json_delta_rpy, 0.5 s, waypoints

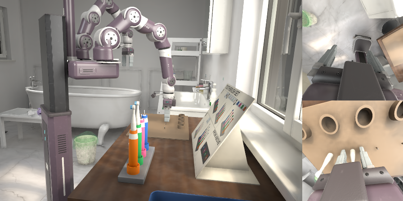R 422 -215 25, -1 0 -100, -68 -74 1, 43. L 424 282 318, 0 0 -100, 0 -100 0, 94. Base. Camera -372 -1203 370, 56 81 -19, 83 -56 3

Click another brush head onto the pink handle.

{"right": {"position": {"x": 0.0, "y": -0.3, "z": -0.5}, "grip": 0.00}, "left": {"position": {"x": -0.1, "y": -0.1, "z": 0.1}}}
